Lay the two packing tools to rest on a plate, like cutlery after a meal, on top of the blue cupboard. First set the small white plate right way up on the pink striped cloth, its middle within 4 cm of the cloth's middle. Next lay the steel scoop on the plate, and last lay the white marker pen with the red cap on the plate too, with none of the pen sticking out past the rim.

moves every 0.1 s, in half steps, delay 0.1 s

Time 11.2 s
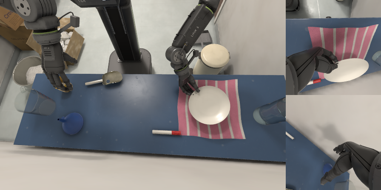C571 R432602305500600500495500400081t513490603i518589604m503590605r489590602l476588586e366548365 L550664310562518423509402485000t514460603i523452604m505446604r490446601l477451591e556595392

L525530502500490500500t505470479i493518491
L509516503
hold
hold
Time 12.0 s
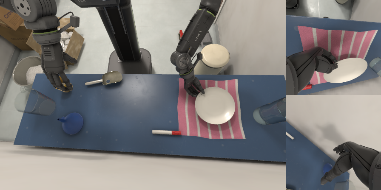C571 R432602305500600500495500400081t513490603i518589604m503590605r489590602l476588586e366548365 L556670310566520428512402484000t514460603i520451604m504446604r490446601l477451591e555596391

L500530500534500535500
L500522500539500538500
L500514500539500540500
L500512498536500537500
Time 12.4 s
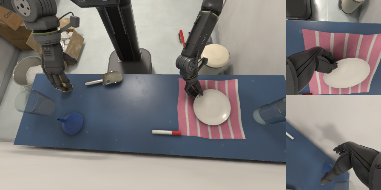C571 R432602305500600500495500400081t513490603i518589604m503590605r489590602l476588586e366548365 L556676310561543433528410467000t514459602i520450604m504447604r490447601l477451591e555596389

L499508496532500533500
L499506496527500528500
L498504498522500525500t506473481r500503499
L498500500517500515500
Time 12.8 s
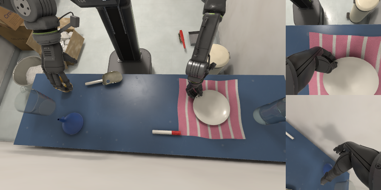C571 R432602305500600500495500400081t513490603i518589604m503590605r489590602l476588586e366548365 L556679310551564443543423452000t514458602i520449605m504447604r490446601l477451591e553595385

hold
Lt505474482i496522490
hold
L498498502
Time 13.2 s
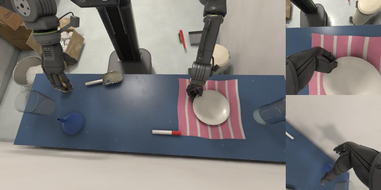C571 R432602305500600500495500400081t513490603i518589604m503590605r489590602l476588586e366548365 L556679310548570447547429448000t515457601i520449605m504447604r490447601l477451591e552596383

hold
Lt504480488i497518492m500505497r500502499
L498498502500500502500t501493497i499506498m500502499r500501500
L498496502502498502500t500501500i501500500m500499500r500499500
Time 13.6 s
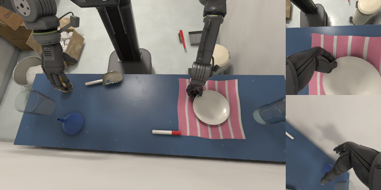C571 R432602305500600500495500400081t513490603i518589604m503590605r489590602l476588586e366548365 L556679310548570447547429448000t514457601i517448605m504447604r490447601l477451591e552596383

L497496507t501501500i502499500r500498500l500498500
L491496510t501502500i501498500m500498500r500498500l500497500
L486496516t501502500i501498500m500498500r500498500l500496500
L481494521t500508501i501495500m500494500r500494500l500493500
